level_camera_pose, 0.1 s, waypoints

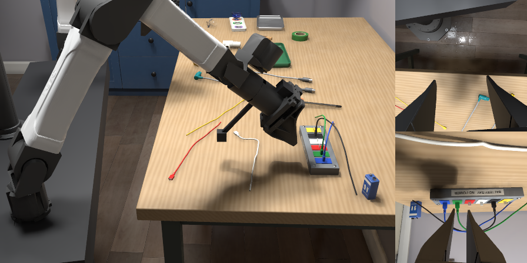R 192 512 820, 78 62 0, 8 -11 99, 19. L -160 377 1208, -11 99 0, -8 -1 100, 75. Camera 1369, -1 51 86, 100 2 0
R548628455578562500508489599019 L460594552489599500492499600075

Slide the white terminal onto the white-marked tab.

R542628460566575508515476596028
